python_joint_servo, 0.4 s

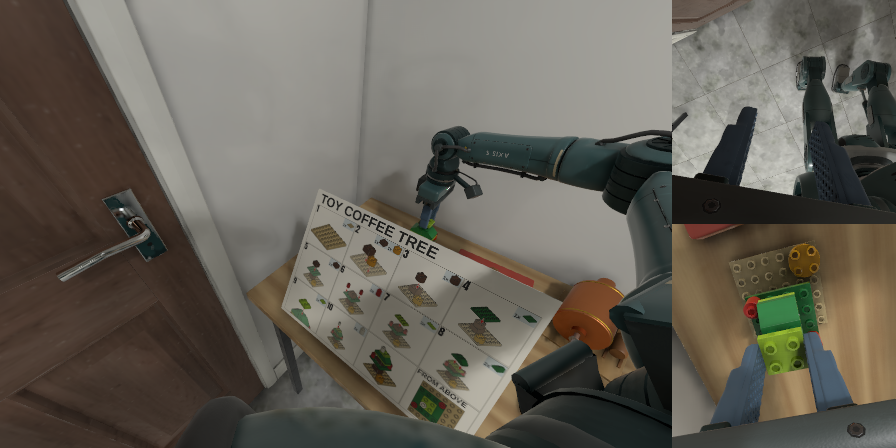R joints 93 62 -106 75 -85 77 -14, 505 -450 123, 0 0 -100, -44 90 0, 31. L joints 160 62 -111 112 -43 115 47, 274 284 477, 0 -1 -100, -15 -99 1, 42. Torso joints 376. Base. Camera 108 -31 553, 71 -28 -65, -37 -93 0
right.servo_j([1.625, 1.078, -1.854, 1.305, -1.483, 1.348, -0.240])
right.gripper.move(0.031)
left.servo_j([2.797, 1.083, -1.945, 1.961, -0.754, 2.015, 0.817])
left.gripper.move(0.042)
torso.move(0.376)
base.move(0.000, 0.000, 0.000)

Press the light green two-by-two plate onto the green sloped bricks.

right.servo_j([1.594, 1.068, -1.857, 1.290, -1.484, 1.317, -0.249])
right.gripper.move(0.001)
left.servo_j([2.796, 1.082, -1.946, 1.960, -0.754, 2.014, 0.816])
